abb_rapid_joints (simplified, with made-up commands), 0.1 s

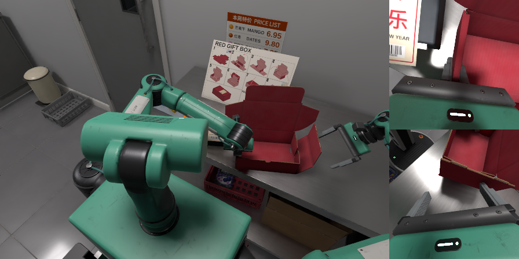R joints 101 48 -109 73 -38 84 -125, 640 -279 110, -27 61 -75, 65 69 33, 110. L joints 92 19 -101 112 -116 92 -62, 546 32 25, 41 17 -90, 39 -92 1, 9. Torso joints 608. Base. Camera -64 -190 828, 56 40 -73, 54 -84 -5
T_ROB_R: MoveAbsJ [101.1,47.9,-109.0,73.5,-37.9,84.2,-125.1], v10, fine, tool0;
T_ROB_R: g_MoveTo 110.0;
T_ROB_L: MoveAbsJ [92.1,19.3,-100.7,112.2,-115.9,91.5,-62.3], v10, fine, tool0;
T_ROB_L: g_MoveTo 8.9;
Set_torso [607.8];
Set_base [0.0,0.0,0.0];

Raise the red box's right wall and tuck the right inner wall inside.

T_ROB_R: MoveAbsJ [101.7,48.1,-106.8,77.7,-42.0,82.1,-132.6], v200, fine, tool0;
T_ROB_L: MoveAbsJ [92.0,19.0,-101.0,112.1,-116.3,91.9,-61.6], v20, fine, tool0;
T_ROB_L: g_MoveTo 6.8;
Set_base [0.0,-0.1,0.0];
